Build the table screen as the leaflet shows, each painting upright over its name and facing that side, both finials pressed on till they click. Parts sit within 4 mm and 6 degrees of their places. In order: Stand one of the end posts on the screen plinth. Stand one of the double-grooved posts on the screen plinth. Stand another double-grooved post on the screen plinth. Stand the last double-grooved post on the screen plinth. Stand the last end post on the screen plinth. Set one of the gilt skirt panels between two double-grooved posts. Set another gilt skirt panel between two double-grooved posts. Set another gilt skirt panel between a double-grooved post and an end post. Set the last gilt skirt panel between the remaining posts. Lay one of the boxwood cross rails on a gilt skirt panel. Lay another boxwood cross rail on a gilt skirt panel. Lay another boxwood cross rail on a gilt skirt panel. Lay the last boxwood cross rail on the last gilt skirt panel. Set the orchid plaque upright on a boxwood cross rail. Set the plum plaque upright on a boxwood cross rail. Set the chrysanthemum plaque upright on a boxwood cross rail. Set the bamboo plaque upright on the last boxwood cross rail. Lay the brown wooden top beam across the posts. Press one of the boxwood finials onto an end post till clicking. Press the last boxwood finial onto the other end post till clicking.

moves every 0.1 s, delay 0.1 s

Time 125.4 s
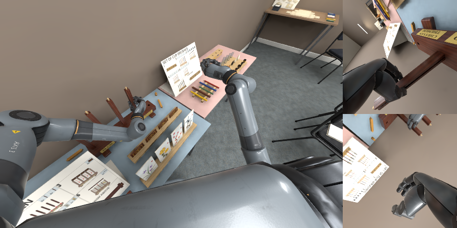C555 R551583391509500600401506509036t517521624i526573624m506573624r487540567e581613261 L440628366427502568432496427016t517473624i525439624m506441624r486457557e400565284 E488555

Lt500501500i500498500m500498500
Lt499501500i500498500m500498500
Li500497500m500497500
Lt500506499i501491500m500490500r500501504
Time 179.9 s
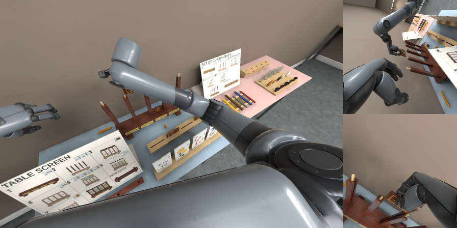C555 R449591357499600502450497587000t516539623i524554625m506555624r486542557e539585313 L395578299478582552428523434044t516484623i526423625m506423625r487459567e392564176 E488555

R499505500502500497500
R500505499
R500505499501500498500
R501505500
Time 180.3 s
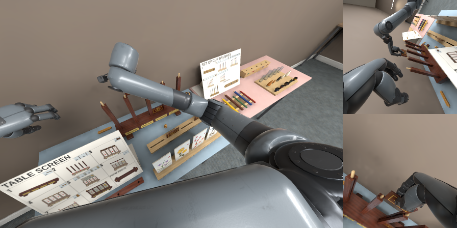C555 R449594356503600505450497587000t516539623i524554625m506555624r486542557e539585313 L395578299478582552428523434044t516484623i526423625m506423625r487459567e392564176 E488555

R501505501500500500500
R501505500
R499504499
R497503498
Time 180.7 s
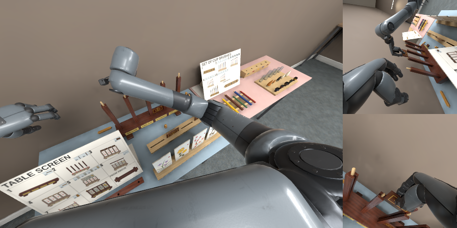C555 R449596357503600505450497587000t516539623i524554625m506555624r486542557e539586313 L395578299478582552428523434044t516484623i526423625m506423625r487459567e392564176 E488555

R498504499
R500505500500500501500
R501505500499500502500
R502504501498500502500
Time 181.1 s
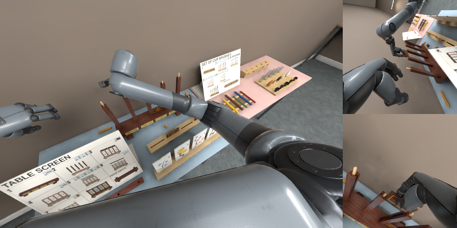C555 R448598356502600505450497587000t516539623i524554625m506555624r486542557e540587312 L395578299478582552428523434044t516484623i526423625m506423625r487459567e392564176 E488555

R502503501
R501501500500500501500
R500500500
hold
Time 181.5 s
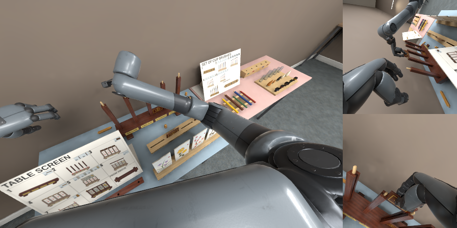C555 R449599356500600503450497587000t516539623i524554625m506555624r486542557e540588311 L395578299478582552428523434044t516484623i526423625m506423625r487459567e392564176 E488555

hold
R501502500
R501506500499499501500
R501515500498499502500
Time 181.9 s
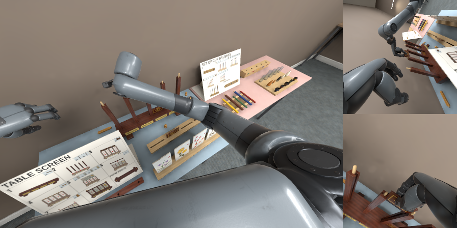C555 R449600356500600503450497586000t516539623i524554625m506555624r486542557e541588311 L395578299478582552428523434044t516484623i526423625m506423625r487459567e392564176 E488555

R502525501498500503500
R502536501
R501543501500499501500
R500546500e509513490
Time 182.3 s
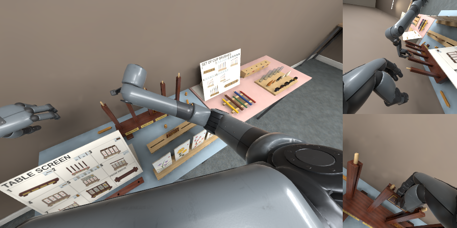C555 R449615357497600501449498586000t516539623i524554625m506555624r486542557e545594307 L395578299478582552428523434044t516484623i526423625m506423625r487459567e392564176 E488555

R500547499e507512490
R500547500e505512489
R500547500e503511489
R500546499e501510490
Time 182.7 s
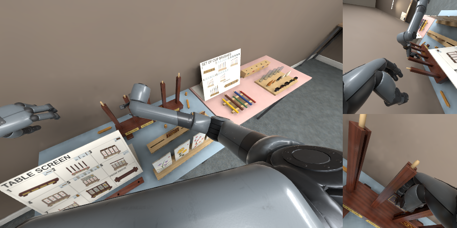C555 R449636357497600501449498586000t516539623i524554625m506555624r486542557e547599302 L395578299478582552429523434044t516484623i526423625m506423625r487459567e392564176 E488555

R500543499
R500536500
R500526500t506530486i498481491m500487493
R500515500t503514495i499491496m500494497
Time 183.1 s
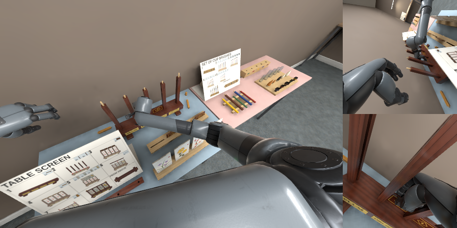C555 R449651356497600501449498586000t517539623i524554625m506555624r486542557e546602299 L395578299478582552429523434044t516484623i526423625m506423625r487459567e392564176 E488555

R501508500t500499500i500501500m500501500
hold
Rt500499500i500501500m500502500
Rt500499500i500502500m500502500
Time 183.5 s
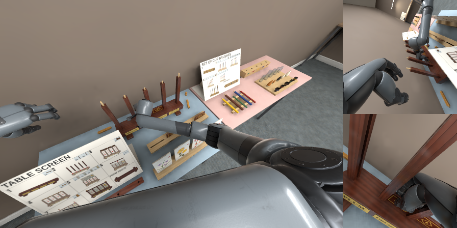C555 R449654356497600501449497586003t516537624i524556626m506556624r486542557e546603298 L395578299478582552428523434044t516484623i526423625m506423625r487459567e392564176 E488555

Rt500497500i500504500m500504500
R500500500t500491500i501513500m500508500r500499504
Rt500492500i501508499r500499505
Rt500495500i500504499m500504500r500499505
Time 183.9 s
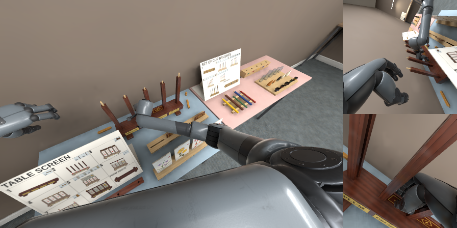C555 R449654356497600501449497586018t516530624i525566625m506564624r487542560e546603298 L395578299478582552428523434044t516484623i526423625m506423625r487459567e392564176 E488555

Rr500499505
R500496500r500499505
R501492500
R504486495
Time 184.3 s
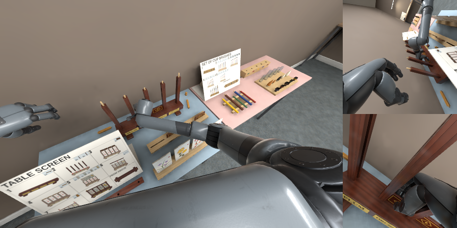C555 R449652356497600501449497586020t516529624i525565625m506565624r487540566e546603298 L395578299478582552428523434044t516484623i526423625m506423625r487459567e392564176 E488555

R507481488t500499500i500501500m500501500
R514481480t500496500i500503500m500504500
R521484473499500499500e525505493
R529490475498499498500e530504492
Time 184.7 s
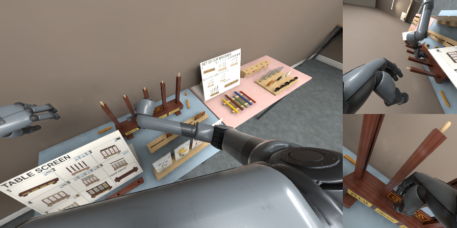C555 R455644348497600501449497586025t516526624i525567625m506568624r487540566e554604296 L395578299478582552428523434044t516484623i526423625m506423625r487459567e392564176 E488555

R536497484497499498500i500501500e534502492
R543502496497498497500
R548505507496498496500
R551507513496499497500
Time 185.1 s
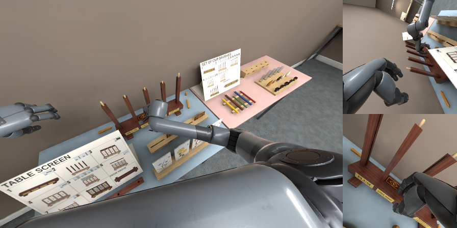C555 R474644345501600497447503585027t516525624i525568625m506568624r487540566e570604293 L395578299478582552428523434044t516484623i526423625m506423625r487459567e392564176 E488555

R551508514497499498500
R551508514498498498500
R551507514498499498500e535484494
R551507514498499498500
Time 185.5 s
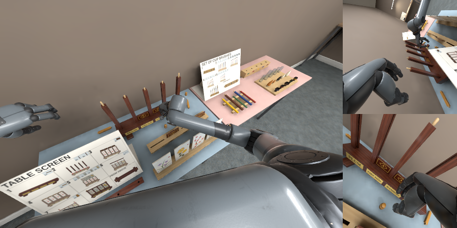C555 R496648351504600493445508583027t516525624i525568625m506568624r487540566e586599290 L395578299478582552428523434044t516484623i526423625m506423625r487459567e392564176 E488555

R551507515498499498500
R551507515498500498500
R551506515498500498500
R551507514
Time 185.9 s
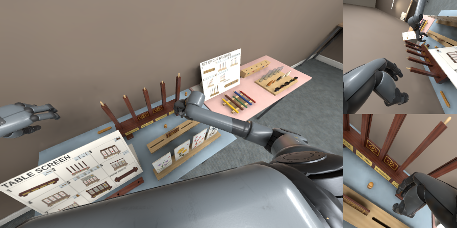C555 R519651358507599491445511583027t516525624i525568625m506568624r487540566e599591286 L395578299478582552428523434044t516484623i526423625m506423625r487459567e392564176 E488555

R551507514499499499500
R549507513499499499500
R544506512
R534504509
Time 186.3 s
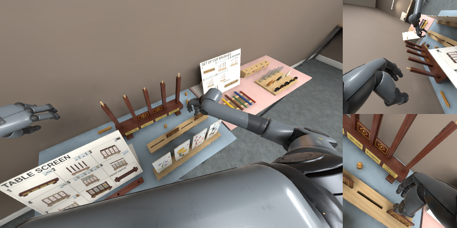C555 R541654364508599489444513582027t516525624i525568625m506568624r487540566e607583282 L395578299478582552428523434044t516484623i526423625m506423625r487459567e392564176 E488555

R523503506
R512502503
hold
hold
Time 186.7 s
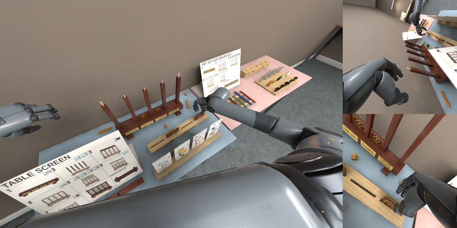C555 R547654365508599489444513582027t516525624i525568625m506568624r487540566e609581282 L395578299478582552428523434044t516484623i526423625m506423625r487459567e392564176 E488555

R500504500
R502509500
R503515499500500499500
R503519498t500504500i500498500m500498500
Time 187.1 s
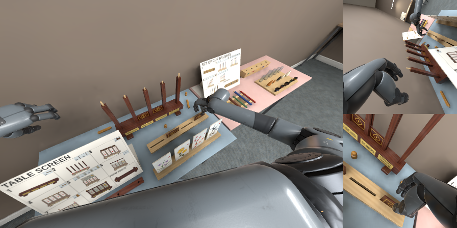C555 R548658365508599489444514582027t516525624i525568625m506568624r487540566e608583281 L395578299478582552428523434044t516484623i526423625m506423625r487459567e392564176 E488555

R503519498t500506500i500495500m500496500
R502516499
R501512499t500505500i500495500m500496500
R501507499t500504500i500495500m500496500
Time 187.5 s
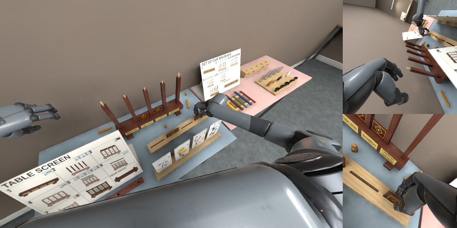C555 R549665365509599489444514582017t516531624i525563625m506564624r487540566e607586281 L395578299478582552428523434044t516484623i526423625m506423625r487459567e392564176 E488555

R500503499t500504500i500495500m500496500
Rt500505500i500495500m500496500
Rt500505500i500495500m500496500
Rt500505500i500495500m500496500
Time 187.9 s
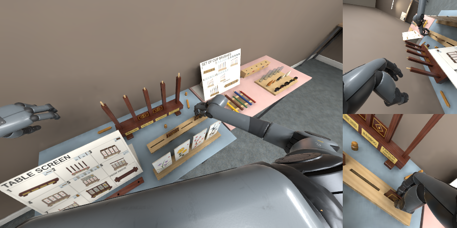C555 R549666364509599489444514582007t516535624i524558625m506560624r487540566e607586281 L395578299478582552428523434044t516484623i526423625m506423625r487459567e392564176 E488555

Rt500505500i499494500m500496500
Rt501500500i500499500m500495501
Ri500500499m500495500
Rt501504499i500496499m500500499
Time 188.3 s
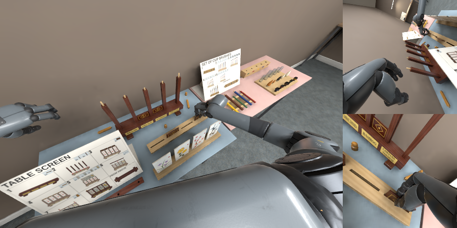C555 R549666364509599489444514582003t517536624i524556625m506555625r487540566e607586281 L395578299478582552428523434044t516484623i526423625m506423625r487459567e392564176 E488555

Rt502518494i499490497m500496497r500500499
Rt503530487i499484494m500490494r500500497
R500497500t505536482i498480491m500485492
R500493500i498479490m500485491r500500497
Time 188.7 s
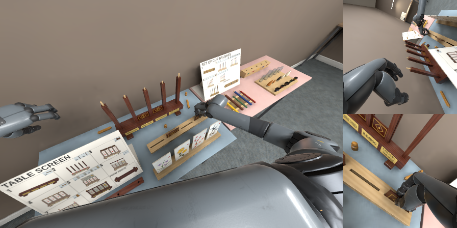C555 R549666364509599489444514582000t516539623i524555625m506555624r487540564e607586281 L395578299478582552428523434044t516484623i526423625m506423625r487459567e392564176 E488555

R499486501r500500497
R499478501e507487503
R500469502m500486492r500500497
R500462501
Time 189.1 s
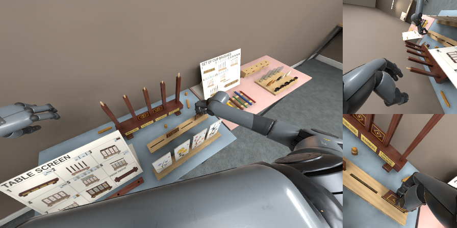C555 R549656365509599490444514582000t516539624i524554625m506555624r487540561e609581281 L395578299478582552428523434044t516484623i526423625m506423625r487459567e392564176 E488555

R500459501r500501497
R499460500
R499468500
R500479500r500501498
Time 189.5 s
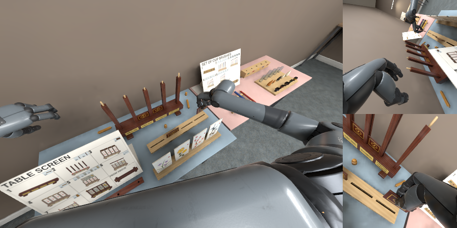C555 R548640365509599490444513582000t516539624i524554625m506555624r487541558e613573282 L395578299478582552428523434044t516484623i526423625m506423625r487459567e392564176 E488555

R500490500
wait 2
R500500500
hold
R498497501
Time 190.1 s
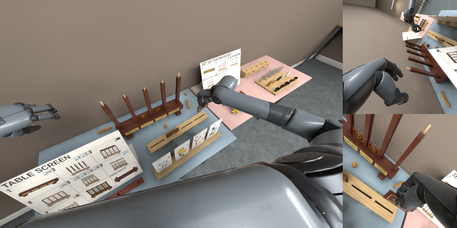C555 R548637365509599489444514582000t516539624i524554625m506555624r486542556e614571282 L395578299478582552428523434044t516484623i526423625m506423625r487459567e392564176 E488555

R493492503
R485485505501501501500
R477477508
R472469511502501501500
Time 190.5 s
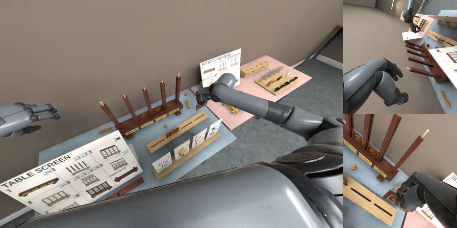C555 R545634366508599490445513582000t516539624i524554625m506555624r486542556e612572284 L395578299478582552428523434044t516484623i526423625m506423625r487459567e392564176 E488555

R468465512502502502500
R466463512502502502500
R465463513502501502500
R465463513502501502500
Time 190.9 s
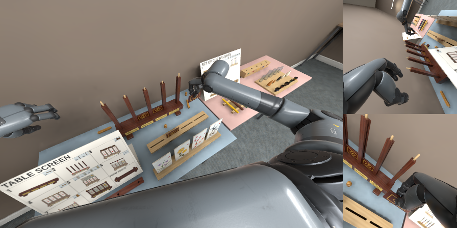C555 R529617373505600493447509584000t516539624i524554625m506555624r486542556e604573296 L395578299478582552429523434044t516484623i526423625m506423625r487459567e392564176 E488555

R465463513502502502500
R465462513503502502500
R465462512
R466464512502501502500
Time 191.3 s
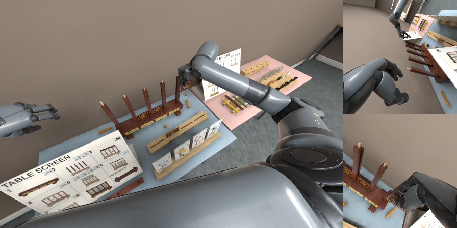C555 R513600379502600496449504586000t516539624i524554625m506555624r486542556e593571307 L395578299478582552429523434044t516484623i526423625m506423625r487459567e392564176 E488555

R466465512503502502500
R471472511503502502500
R478483508i498478490m500486493r500501500
R486493505501501501500
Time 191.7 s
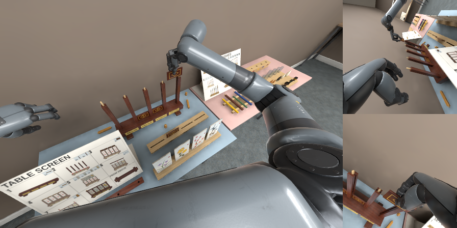C555 R500587384499600499451500587000t516539624i524554625m506555624r486542556e582568315 L395578299478582552429523434044t516484623i526423625m506423625r487459567e392564176 E488555

R494500503
R498503501
R500502500
hold
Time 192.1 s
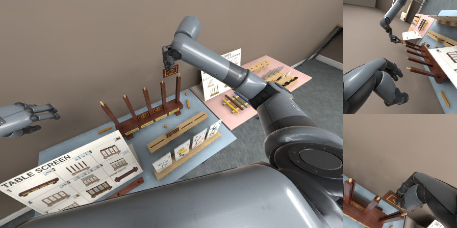C555 R496587385499600500451500587000t515539624i524554625m506555624r486543556e580568316 L395578299478582552428523434044t516484623i526423625m506423625r487459567e392564176 E488555

hold
hold
R500501500501500500500t507533483m500485492
R500504500
R500505499501501499500
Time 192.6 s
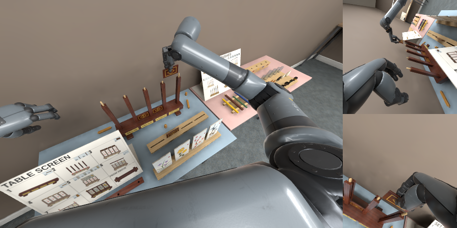C555 R497587385499600501451499587000t516539624i524554625m506555624r486543556e580569316 L395578299478582552428523434044t516484623i526423625m506423625r487459567e392564176 E488555

R500505499502501498500
R499505499502501499500
R499506499502501499500
R500506499502501499500
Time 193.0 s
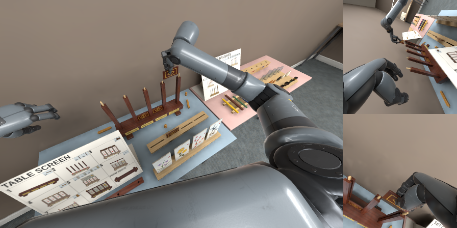C555 R496590385501600503453497588000t516539624i524554625m506555624r486543556e580570315 L395578299478582552428523434044t516484623i526423625m506423625r487459567e392564176 E488555

R500506499502501499500
R500505500502501498500
R500505500
R500505500e502499499
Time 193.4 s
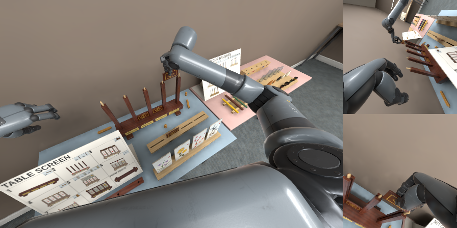C555 R496592385503600506454496589000t516539624i524554625m506555624r486543556e580571315 L395578299478582552428523434044t516484623i526423625m506423625r487459567e392564176 E488555

R501506500
R501504500
R500504500
R498504499t507533484i498478489m500486492
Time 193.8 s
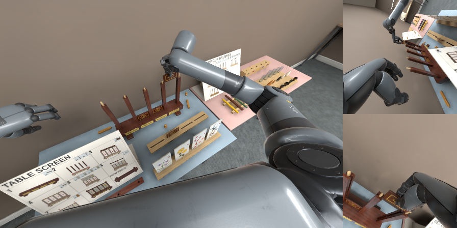C555 R497595385503600506454496589000t516539624i524554625m506555624r486543556e581571315 L395578299478582552428523434044t516484623i526423625m506423625r487459567e392564176 E488555

R497504498
R498504499
R500505500500500501500
R502505500499500502500
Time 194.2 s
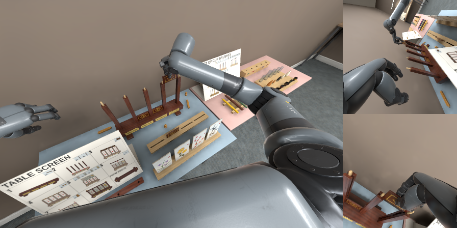C555 R496597384503600506454496589000t516539624i524554625m506555624r486543556e581572314 L395578299478582552429523434044t516484623i526423625m506423625r487459567e392564176 E488555

R503504501499500502500
hold
R500501500
hold
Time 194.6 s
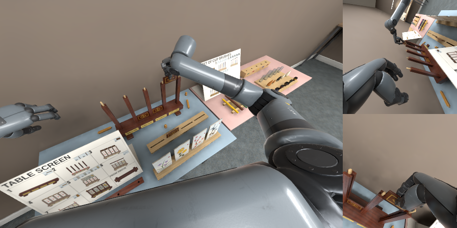C555 R496598385501600505454496589000t516539624i524554625m506555624r486543556e581573313 L395578299478582552428523434044t516484623i526423625m506423625r487459567e392564176 E488555

hold
R501502500499500501500
R501508501499500502500
R502518501499500502500
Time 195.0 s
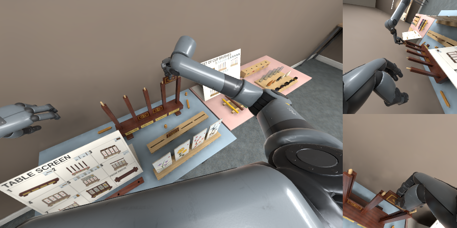C555 R496599385500600504454496589000t516539624i524554625m506555624r486543556e582574313 L395578299478582552428523434044t516484623i526423625m506423625r487459567e392564176 E488555

R502528501499500502500
R501537501
R500545500
R500548499500500501500
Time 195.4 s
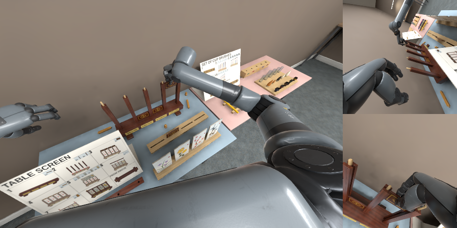C555 R497613385498600503454496589000t516539624i524554625m506555624r486543556e582580309 L395578299478582552428523434044t516484623i526423625m506423625r487459567e392564176 E488555

R500548499e498515492
R500547500
R501547500500500500500
R500546500
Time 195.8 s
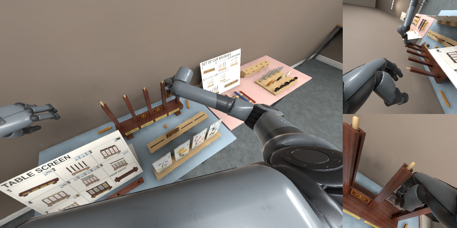C555 R497632385497600503454496589000t516539624i524554625m506555624r486543556e581585307 L395578299478582552429523434044t516484623i526423625m506423625r487459567e392564176 E488555

R500542500
R500533499
R500523500t505526489i499483492m500489495
R500514500t502509497i499494498m500496498
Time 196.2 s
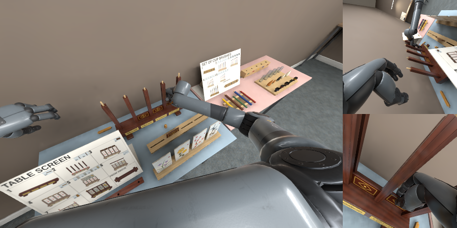C555 R497650384497600503454496588000t516539624i524554625m506555624r486543556e577592303 L395578299478582552429523434044t516484623i526423625m506423625r487459567e392564176 E488555

R500506499t500499500i500501500m500501500
R500502499t500499500i500501500m500501500
Rt500499500i500502500m500502500
Rt500498500i500502500m500502500
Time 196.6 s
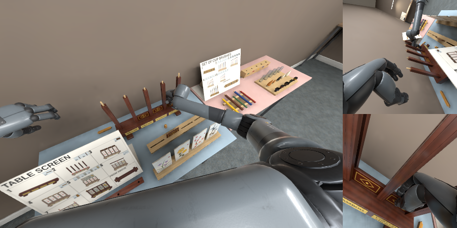C555 R497654384497600503454496588003t516537624i524555626m506557625r486543556e576593302 L395578299478582552428523434044t516484623i526423625m506423625r487459567e392564176 E488555

Rt500495499i501508500m500506499r500499502
Rt501492500i501510500m500509500r500499505
Ri501507499m500506500r500499505
Rt501496500r500499505
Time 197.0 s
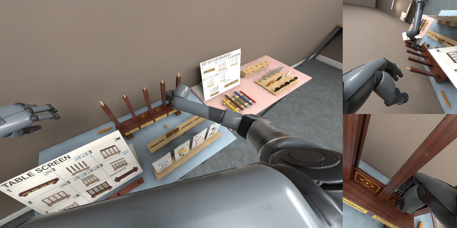C555 R497654384497600503454496588016t516531624i525564625m506564624r487542560e576593302 L395578299478582552428523434044t516484623i526423625m506423625r487459567e392564176 E488555

Rt500499500r500499505
Rr500499504 Lt501499500i500501500
R500496500r500499503 L503500503500502502500t501497500m500501500
R500492500 L508501507501504505500t501490499i500505499m500505499r500500498
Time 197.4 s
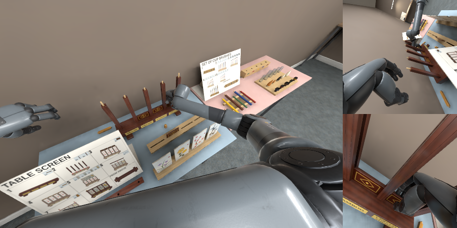C555 R497654384497600503454496589020t517529624i525565625m506565625r487541565e576593303 L395578299478582552428522434044t517483624i526423625m506423625r487459567e392564176 E488555

R502483497 L516501514502508509500t500495500i500505500m500505500r500501500
R504473492r500500501 L525502522503513513500t500499500i500501500m500501500
R509466486e522487499 L530503527504517517500t500492499i500504500m500504500r500500499
R513461480 L532503529504519519500t500499500i500502500m500502500r500499500
